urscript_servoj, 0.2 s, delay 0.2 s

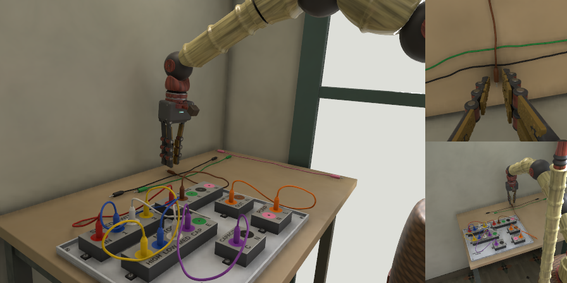R joints -10 51 6 63 0 56 11, 802 136 50, 6 0 -100, 2 100 0, 22. Torso joints 140. Camera 107 736 316, 65 -73 -22, -74 -67 6
servoj([-0.1751, 0.8819, 0.1049, 1.1061, -0.0064, 0.9854, 0.1945])
rq_move(213)
set_torso([0.140])

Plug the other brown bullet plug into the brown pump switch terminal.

servoj([-0.1789, 0.9266, 0.1069, 1.0783, -0.0011, 1.0306, 0.2040])
